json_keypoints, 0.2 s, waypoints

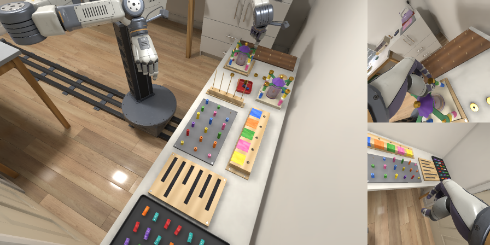R 485 -193 1010, 0 0 -100, 97 -26 0, 17, tips 15 24 125, 15 69 126, 6 43 74, -10 40 66, -22 39 60. L 513 425 918, 0 0 -100, 46 -89 0, 7, tips 15 -31 124, 16 -61 125, 6 -44 72, -10 -40 64, -21 -39 57. Base. Camera 1014 -471 1517, -44 38 -81, 61 79 4
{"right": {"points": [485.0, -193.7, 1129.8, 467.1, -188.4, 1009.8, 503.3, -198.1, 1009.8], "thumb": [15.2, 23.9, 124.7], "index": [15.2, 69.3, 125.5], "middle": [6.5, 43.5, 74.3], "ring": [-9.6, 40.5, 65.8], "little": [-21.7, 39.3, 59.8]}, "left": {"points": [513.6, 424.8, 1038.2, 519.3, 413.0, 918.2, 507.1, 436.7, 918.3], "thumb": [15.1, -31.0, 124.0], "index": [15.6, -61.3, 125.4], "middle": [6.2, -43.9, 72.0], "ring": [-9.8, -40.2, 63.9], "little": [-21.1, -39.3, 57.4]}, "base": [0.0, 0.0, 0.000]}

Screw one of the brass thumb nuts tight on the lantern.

{"right": {"points": [484.9, -194.0, 1129.8, 466.9, -188.6, 1009.8, 503.4, -198.3, 1009.8], "thumb": [15.3, 24.0, 124.8], "index": [15.1, 68.9, 125.5], "middle": [6.3, 43.2, 73.9], "ring": [-9.6, 40.6, 65.8], "little": [-21.5, 39.1, 59.1]}, "left": {"points": [513.7, 424.7, 1038.3, 517.6, 415.7, 918.3, 509.2, 433.8, 918.4], "thumb": [16.6, -47.5, 119.2], "index": [18.3, -44.8, 119.6], "middle": [6.2, -43.9, 69.1], "ring": [-9.8, -40.2, 61.0], "little": [-20.4, -39.3, 56.2]}, "base": [0.1, 0.1, 0.000]}
